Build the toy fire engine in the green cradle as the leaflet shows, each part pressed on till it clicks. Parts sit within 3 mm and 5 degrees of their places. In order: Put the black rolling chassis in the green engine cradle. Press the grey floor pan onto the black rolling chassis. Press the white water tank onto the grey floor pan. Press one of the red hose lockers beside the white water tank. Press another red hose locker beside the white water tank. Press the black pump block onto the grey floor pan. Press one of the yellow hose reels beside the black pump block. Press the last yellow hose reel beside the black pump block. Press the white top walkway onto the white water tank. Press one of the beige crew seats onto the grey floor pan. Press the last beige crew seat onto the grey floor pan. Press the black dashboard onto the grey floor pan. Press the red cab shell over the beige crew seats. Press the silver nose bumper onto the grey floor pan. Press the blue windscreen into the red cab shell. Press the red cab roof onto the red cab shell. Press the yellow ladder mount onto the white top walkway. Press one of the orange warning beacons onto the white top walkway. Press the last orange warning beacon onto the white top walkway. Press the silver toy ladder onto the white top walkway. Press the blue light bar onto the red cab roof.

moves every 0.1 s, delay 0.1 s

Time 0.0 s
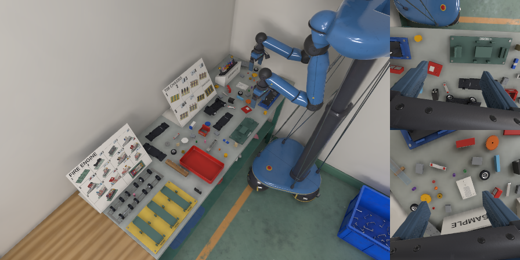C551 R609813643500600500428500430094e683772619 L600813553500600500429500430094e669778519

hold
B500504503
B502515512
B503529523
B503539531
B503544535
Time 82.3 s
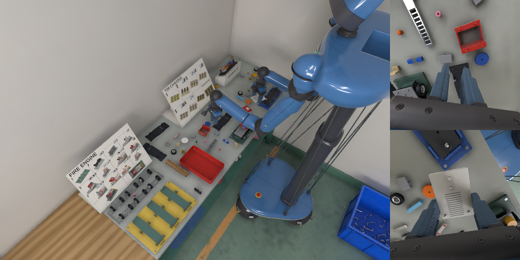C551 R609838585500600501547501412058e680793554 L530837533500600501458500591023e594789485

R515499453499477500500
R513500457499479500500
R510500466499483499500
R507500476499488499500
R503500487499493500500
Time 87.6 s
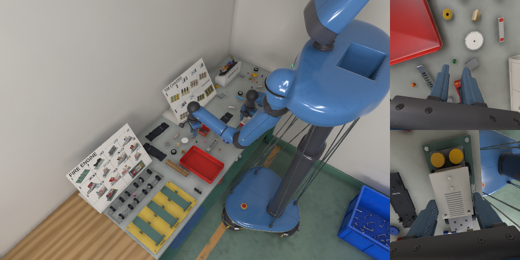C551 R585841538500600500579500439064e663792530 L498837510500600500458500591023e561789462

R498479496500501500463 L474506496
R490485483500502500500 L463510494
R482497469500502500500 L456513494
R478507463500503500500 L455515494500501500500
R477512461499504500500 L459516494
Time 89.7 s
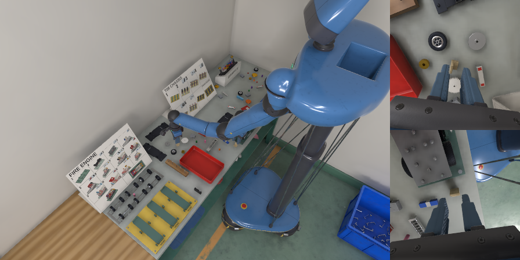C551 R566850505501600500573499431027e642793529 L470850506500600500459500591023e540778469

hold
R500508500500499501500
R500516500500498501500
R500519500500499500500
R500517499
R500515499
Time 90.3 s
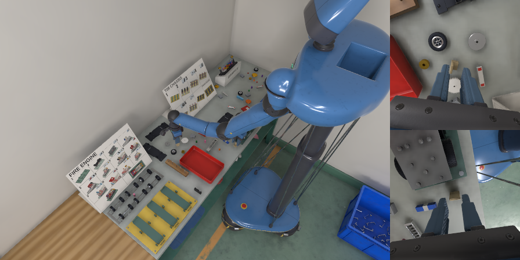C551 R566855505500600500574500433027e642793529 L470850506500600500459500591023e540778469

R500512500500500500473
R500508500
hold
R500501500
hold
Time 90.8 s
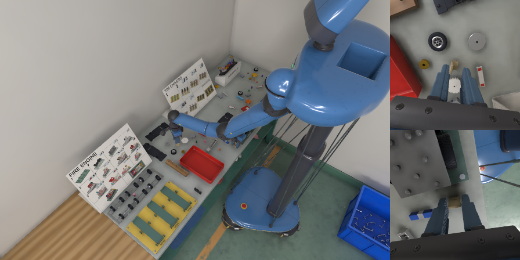C551 R566861504500600500574500432026e641793529 L470850506500600500459500591023e540778469

hold
hold
hold
R501486500
R501471500
R501460502
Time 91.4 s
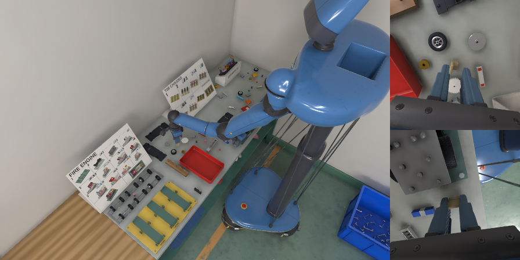C551 R566857504500600500574500432019e642793529 L470850506500600500459500591023e540778469

R502457506
R507468520500498500500
R512483535500496499500
R514498541500495499500
R514507541501496500500
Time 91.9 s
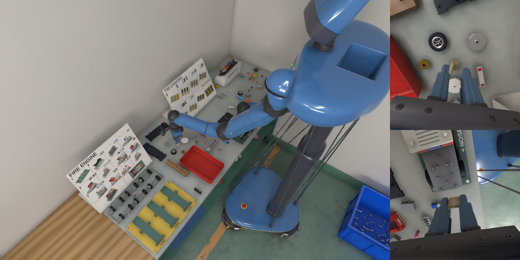C551 R569841515500600499576499435019e646793531 L470850506500600500459500591023e540778469

R511509534501497500500
R508507524501497500500
R504504513
R501501504
hold
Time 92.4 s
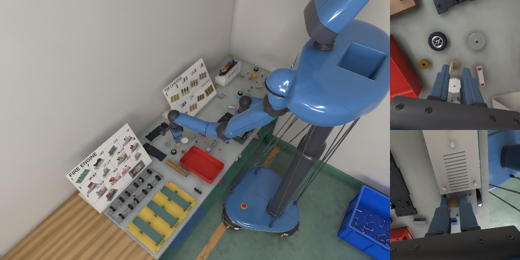C551 R574844529500600500579500439019e653793532 L470850506500600500459500591023e540778469

hold
R501502500 L501508500500501500500
R501505500 L501516500500502500500
R500507500 L501518500500502500500
R499507500 L500517500
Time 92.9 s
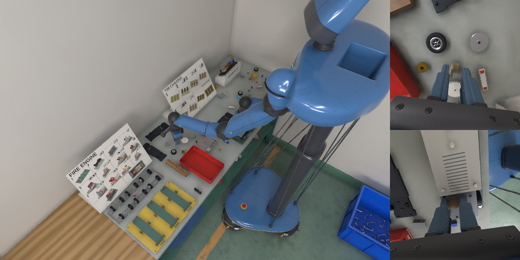C551 R574846529500600500579500439019e653793532 L471855506501600500460500592023e539778469

R500506500 L500515500
R500506500 L500512500500500501477
R501508500 L500507500
R501509500 L500504500500500500500
R501510500
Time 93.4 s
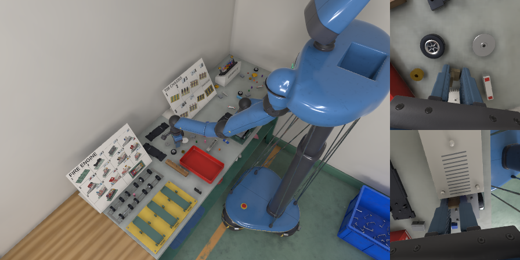C551 R574848528500600500579500439019e653793532 L471861506500600500461500592016e538776470

hold
hold
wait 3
R501504500
R501500500499500500510
R501499500500500500507
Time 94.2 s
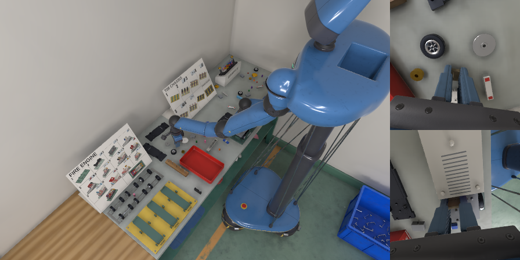C551 R574848528500600500579500439019e653793532 L471861506500600500461500592015e537776470

R500499500
hold
hold
hold
hold
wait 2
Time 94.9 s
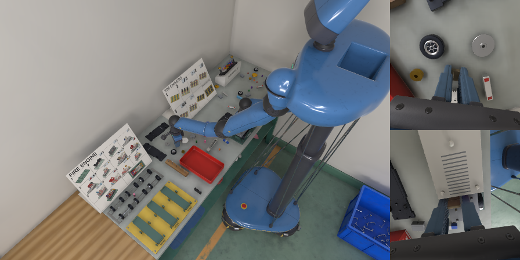C551 R574848528500600500579500439026e654793532 L471861506500600500461500592015e537776470

hold
R499500500
hold
hold
R499499500
R499499501500500499474
R500499501
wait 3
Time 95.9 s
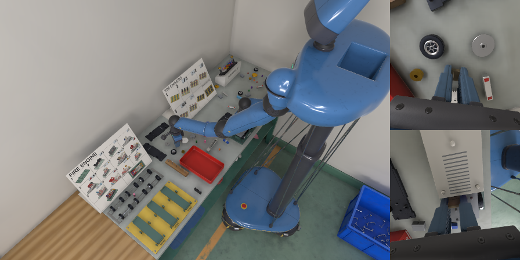C551 R574847529500600500579500439019e653793532 L471861506500600500461500592015e537776470

hold
R500502500
R500505500
R500508500
R500510500
R500511500499500500500
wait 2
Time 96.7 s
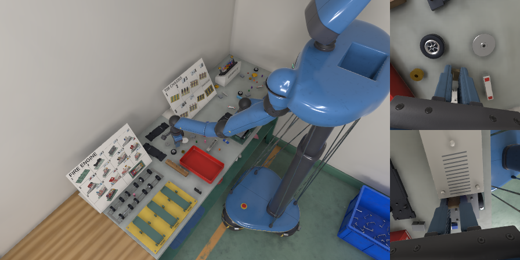C551 R574848529500600500579500439019e653793532 L471861506500600500461500592015e537776470

R500509500500500500500
R500508500
R500504500
R500500500500500500510
R500499500500500500507
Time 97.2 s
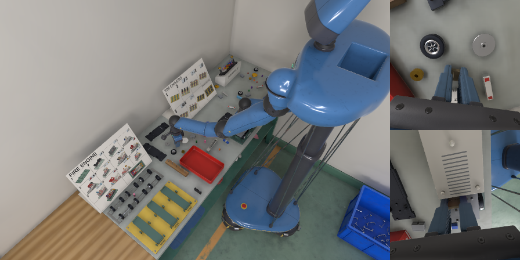C551 R574848529500600500579500439019e653793532 L471861506500600500461500592015e537776470

hold
R500499500
hold
hold
hold
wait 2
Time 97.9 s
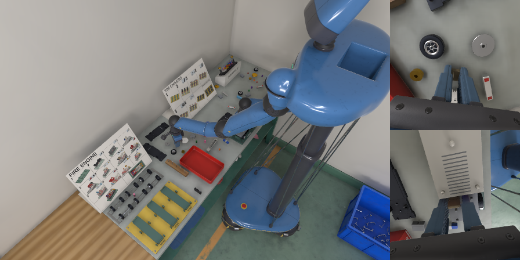C551 R574848529500600500579500439026e654793532 L471861506500600500461500592015e537776470

R500486500 L500488500
R499472502500501500539 L500473500
R498473509500507500500 L501461500
R497481517500515500500 L503455500500499500500
R496490522500522500500 L512457501500494499500
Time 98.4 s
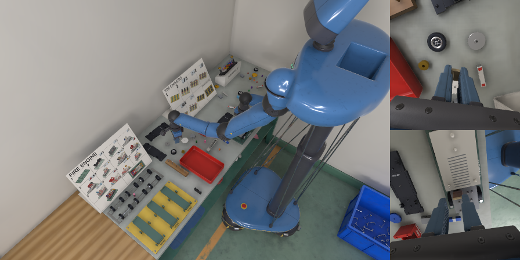C551 R573838531500600500574500433033e652793532 L471848506500600500461500592015e540779469

R496497524500527499500 L523466503500488499500
R496501525500528499500 L536480506500481499500
R495502526500528500500 L545491508499476499500
R495502527500528500500 L549497508499473499500
R495502528501528500500 L550499508500472500500
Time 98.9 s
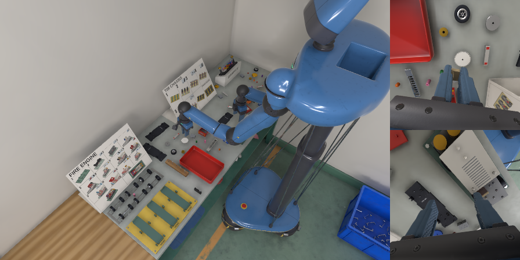C551 R570837545500600499532499405065e648793532 L488835509500600500433500575015e553785466

R495503528501528500500 L551499508500472500500
R495502527501528500500 L551499508500472499500
R495502527500528500500 L551499508500472499500
R495502528500528500500 L551499508500473499500
R495503528501528500500 L551499508500473499500
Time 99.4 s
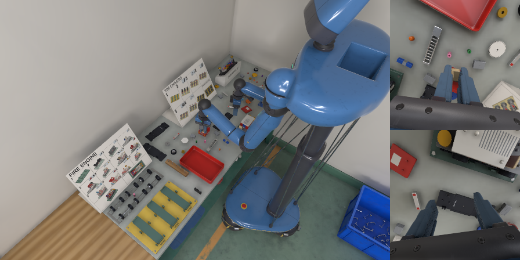C551 R568838561500600499478499403065e642793534 L516834513499600500405499530015e570791459

R494502527501528500500 L551499509500472499500
R495502527500528500500 L551499509500472499500
R495502528500528500500 L550499508500472499500
R495502527501528500500 L550500508500472499500
R495502527501528500500 L551499508501473499500
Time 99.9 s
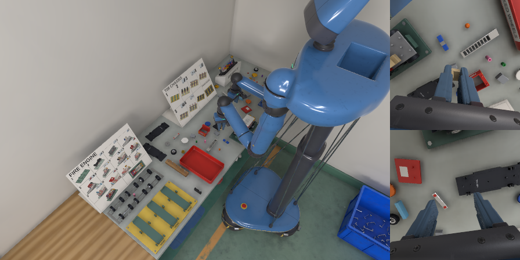C551 R565840576500600499430500428065e635792539 L543834518500600500402500478015e581793451

R495502527500528500500 L551499509501473500500
R495502527500528500500 L550499509500472499500
R495502528501528500500 L549500508500472499500
R495502528501527500500 L546502507500474499500
R495502527500527500500 L537511506500480499500
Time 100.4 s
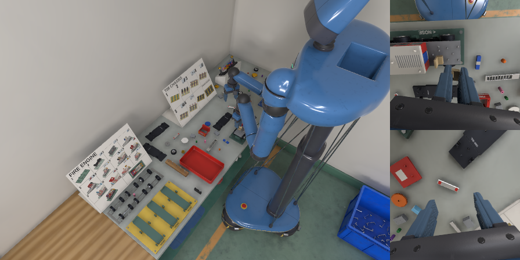C551 R562841591500600500403500475065e628790545 L571833522499600500426499432015e584793446

R495502527500528500500 L526520505500486499500
R494502527501528500500 L514524502
R494502527501528500500 L504522501
R495502528500528500500 L501513500
R495502527500528500500 L500504500
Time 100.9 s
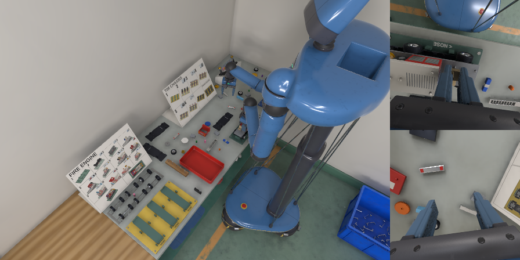C551 R559843607500600500404501529065e621786554 L580844524500600500439500421015e584793445

R495502526501528500500
R495503525501528500500
R496504522500526501500
R497505518500521501500
R498512513501512500500
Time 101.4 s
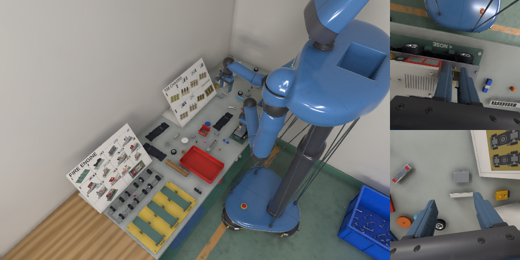C551 R557845620500600499431501572065e614780565 L580844524500600500439500421015e584793445

R498516508501504500500
R499511503
hold
hold
hold
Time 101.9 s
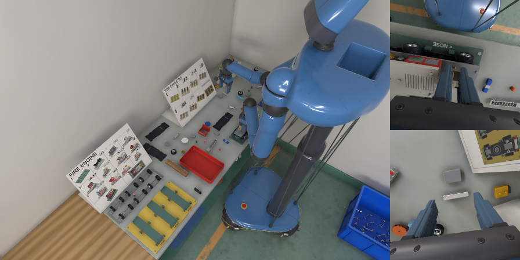C551 R556850623500600500436500577065e612777568 L580844524500600500439500421015e584793445

L501502500500499500500
L501505500
L500507500
L500508500
L500507500
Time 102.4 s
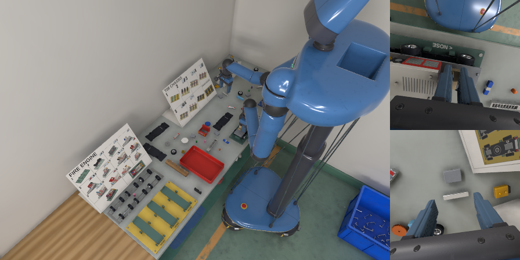C551 R556850623500600500436500577065e612777568 L580846524500600500439500420015e584793445

R501500500 L500506500
L500508500
L500509500
L500510500
R499501501
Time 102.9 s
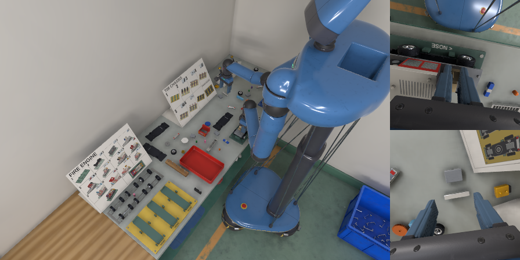C551 R556850623500600500436500577065e612777568 L580848524500600500440500420015e584793445

hold
hold
L500503500
L500499500500500500510
L500498500500500500507
hold
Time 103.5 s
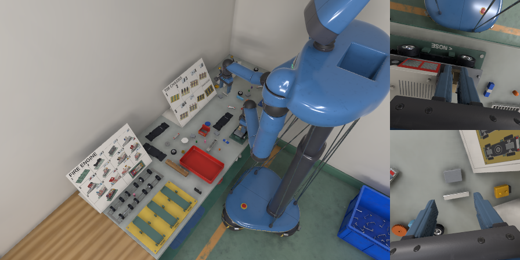C551 R556850623500600500436500577065e612777568 L580848524500600500440500420015e584793444

L501498500
hold
hold
hold
hold
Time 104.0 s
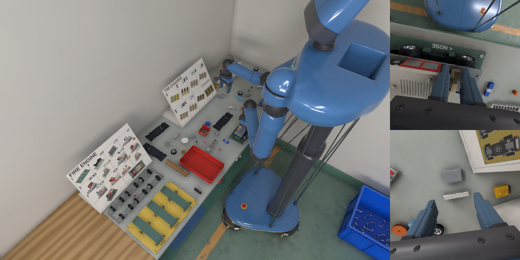C551 R556850623500600500436500577065e612777568 L580847524500600500440500420022e584793444

L499485500
L499469499500500500533
L497458495500501500500
L492456488500503500500
L482470475500510500500
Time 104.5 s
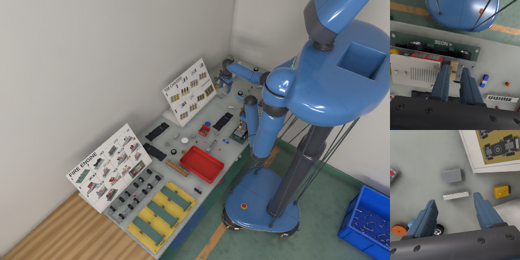C551 R556850623500600500436500577065e612777568 L579836523500600500439500421022e584793445

L472487463500518500500
L467497457499520500500
L467502455499520500500
L467503455499520501500
L467503456500520501500
